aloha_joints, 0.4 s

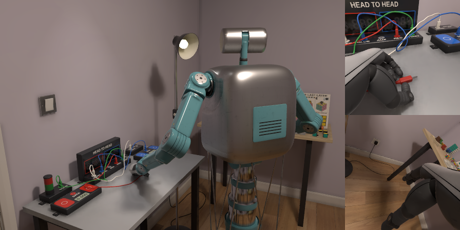R joints -14 38 -7 104 21 -43 20, 367 -359 -12, 0 0 -100, 100 0 0, 96, tips 15 -12 123, 21 106 124, 4 106 125. L joints -41 34 14 97 68 -8 24, 285 444 1, 46 -45 -76, -71 -71 0, 10, tips 18 -29 107, 17 -65 108, 6 -43 74. Torso joints 378. Base. Camera -1035 806 657, 90 -37 -23, -38 -92 -1
[-0.707, 0.585, 0.245, 1.692, 1.183, -0.132, 0.419, 0.10, 0.018, -0.029, 0.107, 0.017, -0.065, 0.108, 0.006, -0.043, 0.074, -0.248, 0.661, -0.115, 1.810, 0.374, -0.753, 0.348, 1.00, 0.015, -0.012, 0.123, 0.021, 0.106, 0.124, 0.004, 0.106, 0.125, 0.378, 0.000, 0.000, 0.000]

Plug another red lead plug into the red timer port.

[-0.708, 0.583, 0.248, 1.694, 1.180, -0.135, 0.419, 0.03, 0.018, -0.034, 0.107, 0.018, -0.060, 0.108, 0.006, -0.043, 0.075, -0.248, 0.662, -0.115, 1.810, 0.374, -0.753, 0.348, 1.00, 0.015, -0.012, 0.123, 0.021, 0.106, 0.124, 0.004, 0.106, 0.125, 0.378, 0.000, 0.000, 0.000]
